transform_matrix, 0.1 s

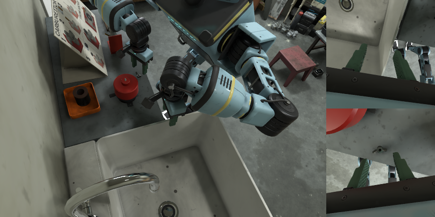R 376 -27 52, 0 0 -100, 20 -98 0, 50. L 475 284 177, 0 0 -100, -34 -94 0, 54. Base. Camera 781 568 878, -37 -38 -85, -78 62 6
right matrix: 0.980 0.200 -0.004 0.376 0.200 -0.980 -0.001 -0.027 -0.004 0.000 -1.000 0.052; gripper: 0.050
left matrix: 0.940 -0.341 -0.004 0.475 -0.341 -0.940 -0.002 0.284 -0.003 0.003 -1.000 0.177; gripper: 0.054
base: 0.000 0.000 0.000

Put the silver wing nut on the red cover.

right matrix: 0.980 0.200 -0.004 0.376 0.200 -0.980 0.000 -0.027 -0.004 -0.001 -1.000 0.052; gripper: 0.047
left matrix: 0.940 -0.340 -0.005 0.475 -0.340 -0.940 -0.001 0.284 -0.004 0.002 -1.000 0.177
